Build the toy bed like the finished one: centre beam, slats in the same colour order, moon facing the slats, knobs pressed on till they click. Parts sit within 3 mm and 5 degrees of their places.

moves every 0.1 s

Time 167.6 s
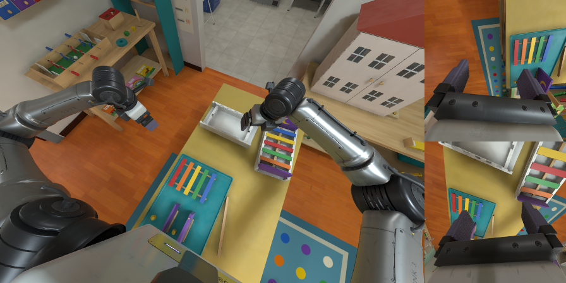C568 R544615316490599509599510504094e603583252 L439615324508600506572498431094e361583290 E527568

hold
B500500502
B500499507
B500497513
B500495520
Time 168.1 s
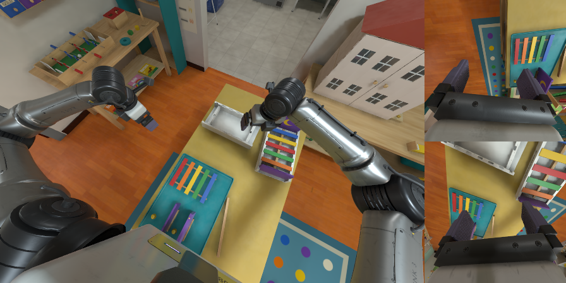C568 R540616310490599509599510506094e601583247 L435616316508600506574498432094e358583282 E527568

B500493527
B500492533
B499491539
B499489546
B499487551
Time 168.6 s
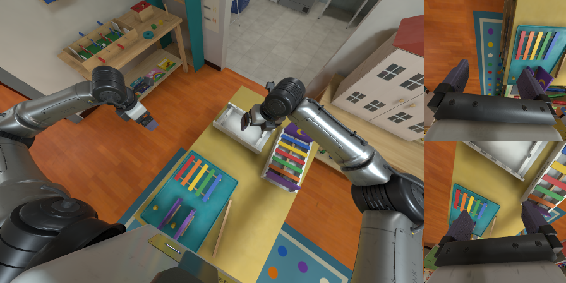C568 R542617312490599509599510505094e602585247 L437617318508600506573498432094e360584286 E527568

B497485556
B496484561
B496482566
B495481570
B493479574
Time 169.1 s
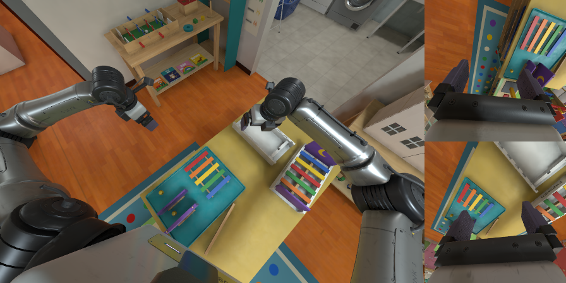C569 R539620313490599509599510506094e600588249 L434620319508599506574498433094e358587287 E527568

B491479577
B489478580
B488478581
B486478583
B484478584
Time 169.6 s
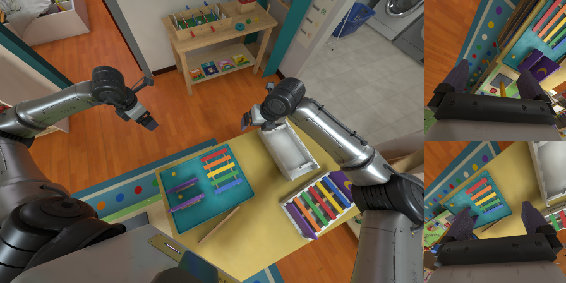C567 R537621313490599509599510509094e600588250 L432621316508599506576498435094e357588283 E527568

B483479585
B481481585
B480482586
B480483584
B480485582
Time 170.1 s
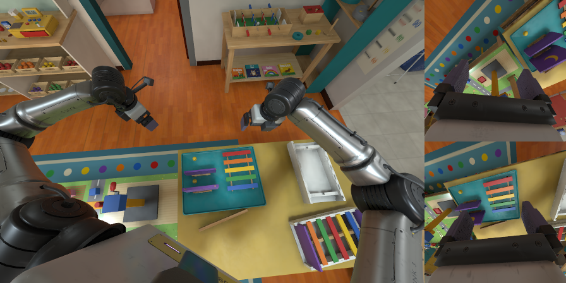C567 R538620315490599509599510508094e601587251 L433620319508599506575498434094e359587287 E527568

B479487580
B479489578
B480491575
B482493571
B483494567
